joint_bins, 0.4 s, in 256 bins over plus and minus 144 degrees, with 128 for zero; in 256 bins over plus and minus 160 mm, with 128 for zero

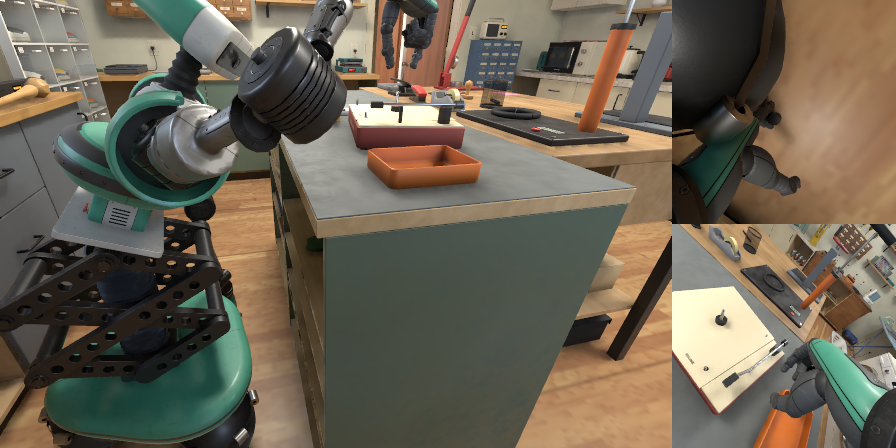R joints 157 56 -79 94 92 -102 40, 563 -256 1036, -1 1 -100, 100 -2 -1, 22, tips 15 21 125, 15 72 126, 7 44 74, -10 40 66, -21 39 59. L joints 28 4 1 10 -49 -7 -73, 219 337 66, 36 64 -68, 34 58 74, 96, tips 14 -11 125, 34 -145 94, 3 -124 121, -23 -147 95, -34 -69 109. Torso joints 23. Base. Camera 163 -838 1057, 37 80 -47, 91 -41 1

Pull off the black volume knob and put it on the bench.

128 128 128 128 128 128 128 56 128 128 128 128 128 128 128 128 128 128 128 128 128 128 128 128 128 129 128 119 128 136 255 128 128 128 128 128 128 131 131 131 128 128 128 128 128 128 128 128 128 128
